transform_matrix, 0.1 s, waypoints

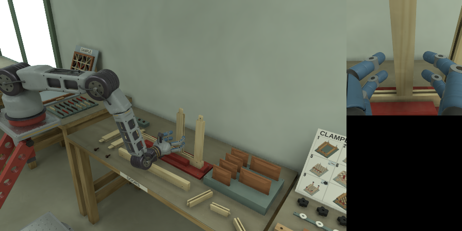R 643 -528 158, 100 -1 0, -1 -100 1, 64, tips 19 -40 147, 18 40 146, -18 40 146, -18 -39 147. Base. Camera -255 -1232 872, 69 56 -45, 63 -77 1
matrix: 0.003 -0.008 1.000 0.643 0.010 -1.000 -0.008 -0.528 1.000 0.010 -0.003 0.158; gripper: 0.064; thumb: 0.019 -0.040 0.147; index: 0.018 0.040 0.146; middle: -0.018 0.040 0.146; ring: -0.018 -0.039 0.147
base: 0.000 0.000 0.000

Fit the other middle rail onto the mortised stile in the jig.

matrix: 0.003 0.002 1.000 0.628 -0.002 -1.000 0.002 -0.525 1.000 -0.002 -0.003 0.202; gripper: 0.065; ring: -0.018 -0.040 0.147
